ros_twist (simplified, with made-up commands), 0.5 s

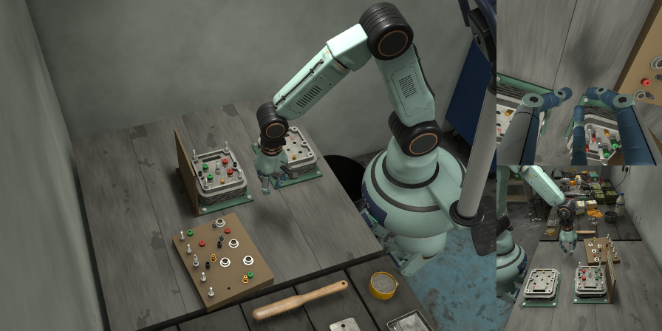R 375 -59 115, -1 0 -100, 99 -16 -1, 26, tips 0 -22 147, 18 10 146, -18 11 146. Base. Camera 791 885 1287, -24 -64 -73, -94 34 1

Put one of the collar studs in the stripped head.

twist: {linear: {x: 0.171, y: 0.159, z: -0.004}, angular: {x: -0.01, y: 0.00, z: 0.56}}
gripper: {position: 0.027}
thumb: {thumb_x: 0.000, thumb_y: 0.000, thumb_z: 0.000}
index: {index_x: 0.000, index_y: 0.000, index_z: 0.000}
middle: {middle_x: 0.000, middle_y: 0.000, middle_z: 0.000}
cmd_vel: {linear: {x: 0.000, y: 0.000}, angular: {z: 0.000}}
